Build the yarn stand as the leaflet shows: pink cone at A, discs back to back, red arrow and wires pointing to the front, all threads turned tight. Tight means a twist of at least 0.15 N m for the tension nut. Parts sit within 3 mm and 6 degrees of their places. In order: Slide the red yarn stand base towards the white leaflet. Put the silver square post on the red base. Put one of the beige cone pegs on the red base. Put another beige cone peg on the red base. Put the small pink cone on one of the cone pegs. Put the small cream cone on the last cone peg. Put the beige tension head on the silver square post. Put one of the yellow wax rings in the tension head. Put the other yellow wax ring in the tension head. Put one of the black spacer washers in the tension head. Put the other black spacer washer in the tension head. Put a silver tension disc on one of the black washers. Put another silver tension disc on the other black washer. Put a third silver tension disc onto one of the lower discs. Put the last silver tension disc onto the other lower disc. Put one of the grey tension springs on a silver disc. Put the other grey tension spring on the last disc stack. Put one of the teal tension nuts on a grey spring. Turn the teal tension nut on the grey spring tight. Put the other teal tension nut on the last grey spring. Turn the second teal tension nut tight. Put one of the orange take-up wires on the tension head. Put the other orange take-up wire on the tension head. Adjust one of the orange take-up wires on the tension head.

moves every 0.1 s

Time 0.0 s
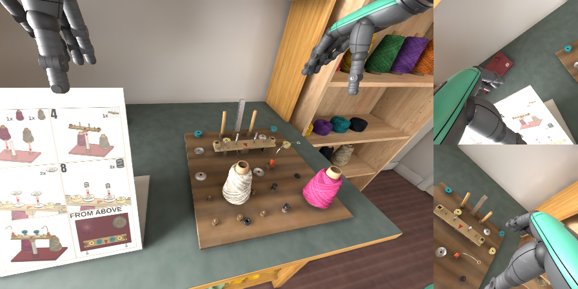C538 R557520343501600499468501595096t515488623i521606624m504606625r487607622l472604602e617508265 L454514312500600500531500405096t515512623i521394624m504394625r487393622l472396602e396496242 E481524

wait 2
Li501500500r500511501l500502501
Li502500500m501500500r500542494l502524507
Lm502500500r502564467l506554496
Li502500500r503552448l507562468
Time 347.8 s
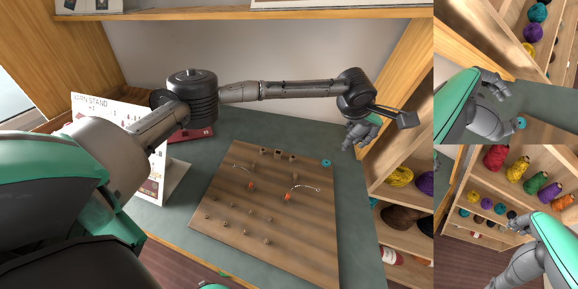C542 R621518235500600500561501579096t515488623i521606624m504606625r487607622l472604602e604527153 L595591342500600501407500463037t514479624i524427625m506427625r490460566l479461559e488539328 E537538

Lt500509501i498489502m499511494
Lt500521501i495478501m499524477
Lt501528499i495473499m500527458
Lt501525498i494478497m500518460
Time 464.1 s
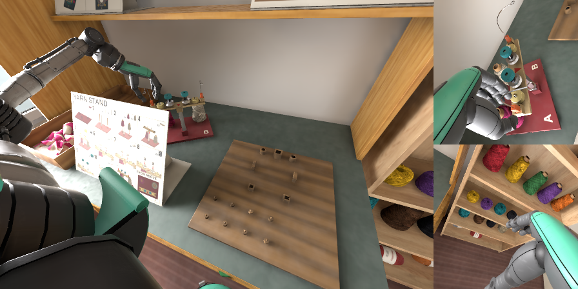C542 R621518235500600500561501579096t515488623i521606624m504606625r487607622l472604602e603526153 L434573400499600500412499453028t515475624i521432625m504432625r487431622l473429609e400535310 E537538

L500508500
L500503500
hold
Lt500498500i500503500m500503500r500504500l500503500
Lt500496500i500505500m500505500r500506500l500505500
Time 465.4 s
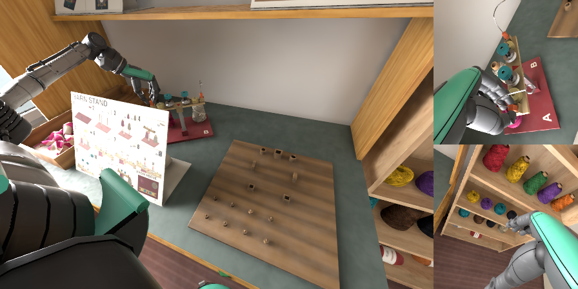C542 R621518235500600500561501579096t515488623i521606624m504606625r487607622l472604602e603526153 L435575400499600500412499453008t515467624i521443626m504444626r487446622l472441609e400535310 E537538

Lt500499499i500502499m500500499r500503500l500506500
Lt500495498i500504498m500500499
Lt501493498
Lt501492498i499504498m500501500r500501500l500502500
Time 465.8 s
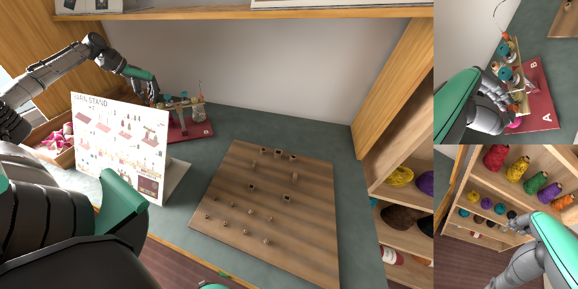C542 R621518235500600500561501579096t515488623i521606624m504606625r487607622l472604602e603526153 L435575400499600500412499453005t515465624i521445626m504446625r487450622l472448609e400535310 E537538

Lt501494499
Li499506498r500501500
Li500507498
Lm500501500r500501500
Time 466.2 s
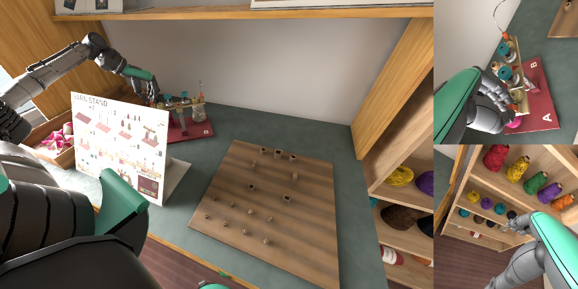C542 R621518235500600500561501579096t515488623i521606624m504606625r487607622l472604602e603526153 L435575400499600500412499453004t515464624i521444626m504447625r487451622l472449609e400535310 E537538

L500499500499499499500
L500499500498498499500
L500499501496498499500
L499499502496498499500
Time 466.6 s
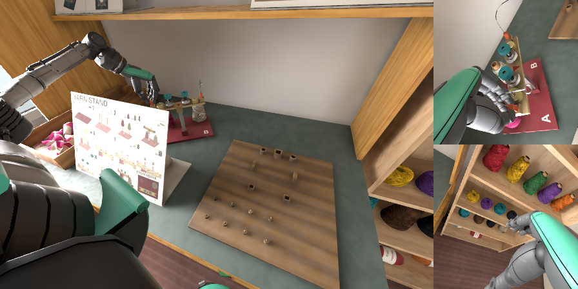C542 R621518235500600500561501579096t515488623i521606624m504606625r487607622l472604602e603526153 L435575400500600497413498451003t515464624i521444626m504448625r487451622l472449609e401535311 E537538

L499500502497498499500
L500501500
L500502500
hold
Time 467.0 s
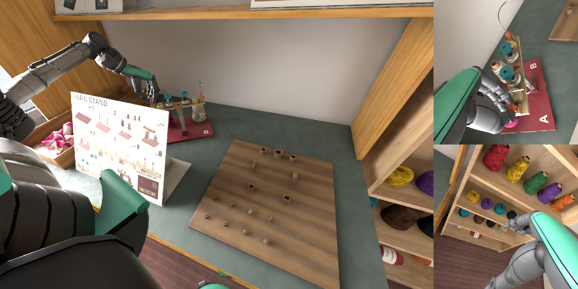C542 R621518235500600500561501579096t515488623i521606624m504606625r487607622l472604602e603526153 L434576400501600495414498450003t515464624i521444626m504448625r487451622l472449609e401534311 E537538

Lt502494498
hold
hold
L500500499500499500500
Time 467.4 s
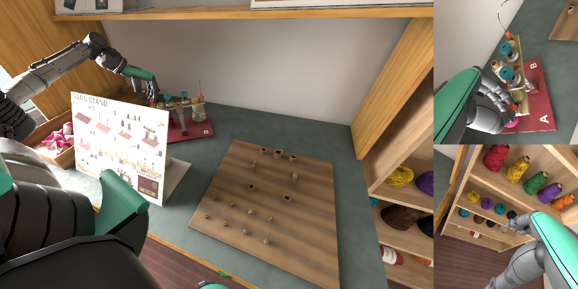C542 R621518235500600500561501579096t515488623i521606624m504606625r487607622l472604602e603526153 L435576401501600495414498450003t515464624i522444626m504448625r487451622l472449609e401534312 E537538

L500500499500498500500
L500499500500498500500
L500499500500498500500
L500500500500497500500
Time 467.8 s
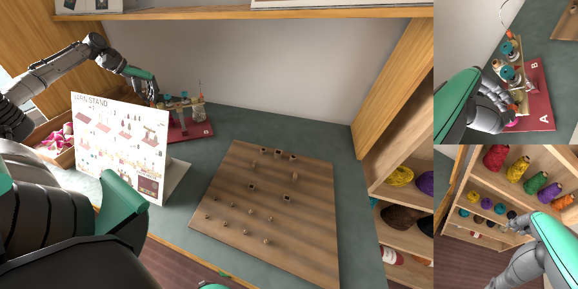C542 R621518235500600500561501579096t515488623i521606624m504606625r487607622l472604602e603526153 L434576401501600495415498447003t515464624i522444626m504448625r487451622l472449609e401534311 E537538

L500500500t502496499i499505498
Lt501499500i500502500
L500500500500499500500t500501500i500499500m500499500r500499500l500499500
Lt500501500i500499500m500498500r500498500l500498500
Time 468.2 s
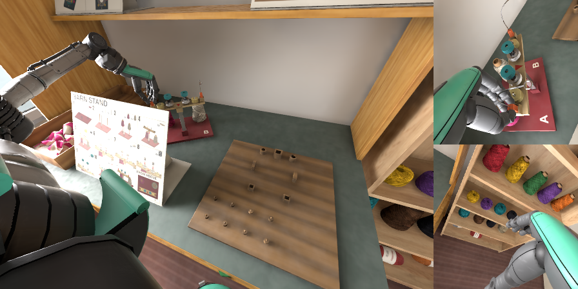C542 R621518235500600500561501579096t515488623i521606624m504606625r487607622l472604602e603526153 L435576401501600495416498446004t515465624i521444626m504448625r487451622l472449609e401535311 E537538

Lt500502500i500498500m500497500r500497500l500497500
Lt500502500i500497500m500497500r500497500l500497500
Lt500506500i500493500m500493501r500493500l500494500
Lt500505500i500493499m500491500r500489500l500491500
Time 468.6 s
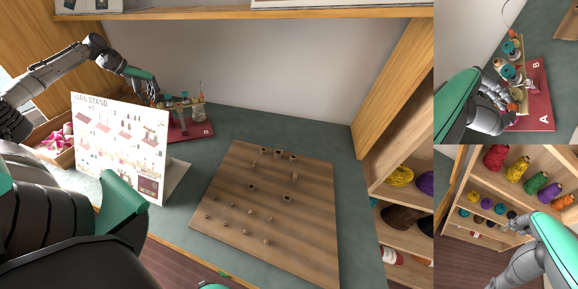C542 R621518235500600500561501579096t515488623i521606624m504606625r487607622l472604602e603526153 L435576401501600495416498445009t515467624i521441626m504445625r487448622l472446609e400535310 E537538

Lt500503500i500495499m500492500r500491499l500492500
Lr500492500l500493500
Lr500495500l500494500
hold
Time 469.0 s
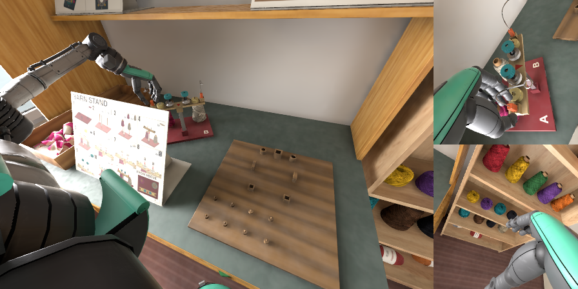C542 R621518235500600500561501579096t515488623i521606624m504606625r487607622l472604602e603526153 L435576401501600495416498445020t515471624i522435625m504436625r487437621l472436609e400535310 E537538

Li500501500
hold
hold
L500494500t500506500i500494500m500493500r500494500l501494500
L500487500t500503500i500496500m500496500r500497500l501497500
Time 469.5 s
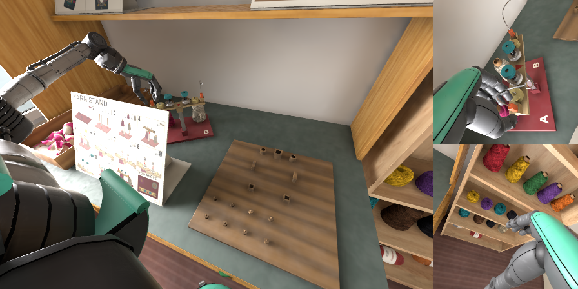C542 R621518235500600500561501579096t515488623i521606624m504606625r487607622l472604602e603526153 L435574401501600495417498445025t515474624i522433625m504433625r487432622l472430609e400535310 E537538

L500479500t500508500i499491500m500492500r500492500l500492500
L499474499t500511500i499489500m500489500r500489500l500490500
L499464499t500515500i500485500m500485500r500487500l500486500
L497456498t500512500r500489500l501491500
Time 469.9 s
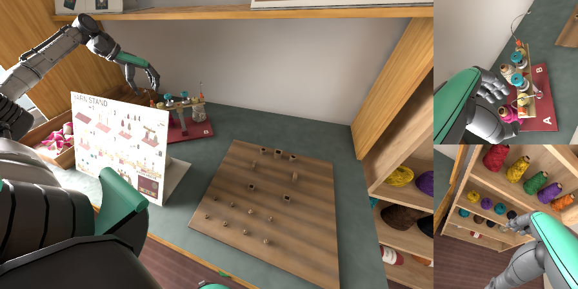C542 R621518235500600500561501579096t515488623i521606624m504606625r487607622l472604602e603526153 L434563400501600495417498445052t515486624i521419625m504419625r487420622l473417610e401533311 E537538

L492454494l500495500
L486458489l500497500
L477463483
L469467478
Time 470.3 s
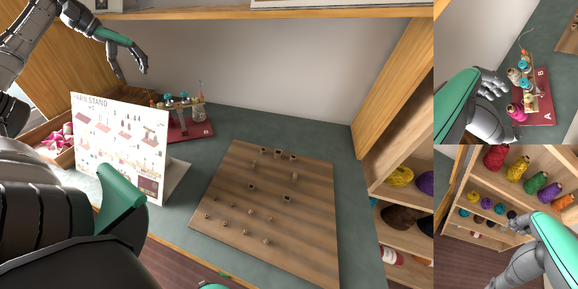C542 R621518235500600499561501579096t515488623i521606624m504606625r487607622l472604602e603526153 L427546396501600495417498445060t515491624i521416625m504416625r487416622l473413609e402531312 E537538

L465473475
L467479476
L475486482
L484492488
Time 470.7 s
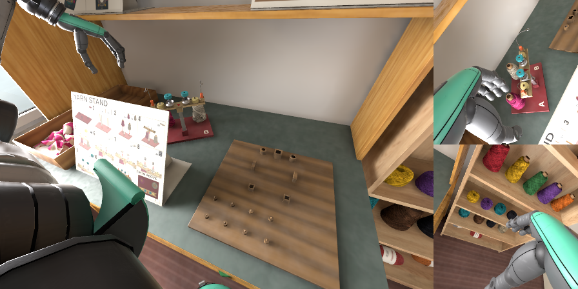C542 R621518235500600500561501579096t515488623i521606624m504606625r487607622l472604602e603526153 L416539387501600495417498445060t515491624i521416625m504416625r487416622l473413609e399532309 E537538

L493496495
L497499498
hold
hold
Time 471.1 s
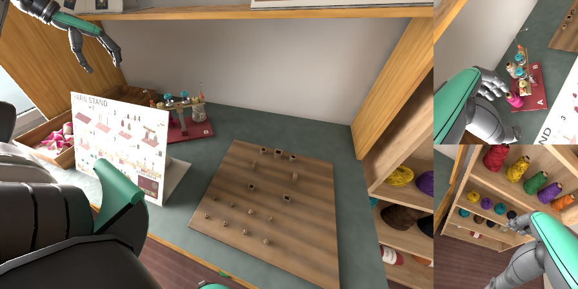C542 R621518235500600500561501579096t515488623i521606624m504606625r487607622l472604602e603526153 L414538386501600495417498445060t515491624i521416625m504416625r487416622l473413609e398533308 E537538

hold
hold
hold
hold
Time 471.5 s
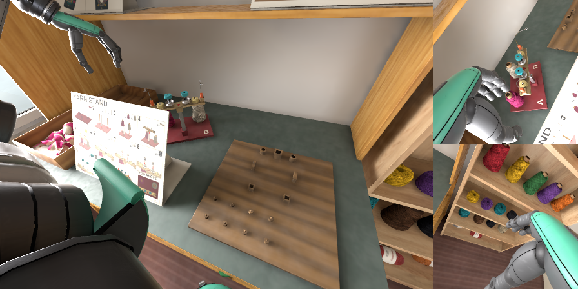C542 R621518235500600500561501579096t515488623i521606624m504606625r487607622l472604602e603526153 L414538386501600495417498445060t515491624i521416625m504416625r487416622l473413609e399533308 E537538

hold
